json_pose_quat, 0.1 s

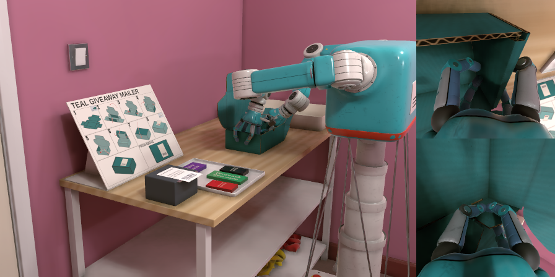R 488 -130 37, 75 2 -66, 48 -71 52, 2, tips 0 -8 123, 7 0 123, 0 8 123, -8 0 122. L 464 90 42, 21 26 -94, -69 72 4, 32, tips 0 28 120, 20 0 117, 0 -16 118, -28 0 122. Base. Camera -304 1642 535, 50 -82 -27, -86 -52 0
{"right": {"position": [0.488, -0.130, 0.037], "rotation": [0.150, 0.842, 0.351, 0.382], "gripper": 0.002, "thumb": [0.000, -0.008, 0.123], "index": [0.007, 0.000, 0.123], "middle": [0.000, 0.008, 0.123], "ring": [-0.008, 0.000, 0.122]}, "left": {"position": [0.464, 0.090, 0.042], "rotation": [0.145, -0.366, 0.915, 0.083], "gripper": 0.032, "thumb": [0.000, 0.028, 0.120], "index": [0.020, 0.000, 0.117], "middle": [0.000, -0.016, 0.118], "ring": [-0.028, 0.000, 0.122]}, "base": [0.000, 0.000, 0.000]}

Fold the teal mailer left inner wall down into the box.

{"right": {"position": [0.488, -0.133, 0.027], "rotation": [0.158, 0.837, 0.352, 0.387], "gripper": 0.000, "thumb": [0.001, 0.002, 0.118], "index": [-0.007, 0.000, 0.115], "middle": [0.000, -0.007, 0.115], "ring": [0.003, 0.000, 0.115]}, "left": {"position": [0.465, 0.095, 0.037], "rotation": [0.154, -0.359, 0.915, 0.100], "gripper": 0.010, "thumb": [0.000, 0.024, 0.119], "index": [0.002, 0.000, 0.110], "middle": [0.000, 0.002, 0.109], "ring": [-0.006, 0.000, 0.111]}}
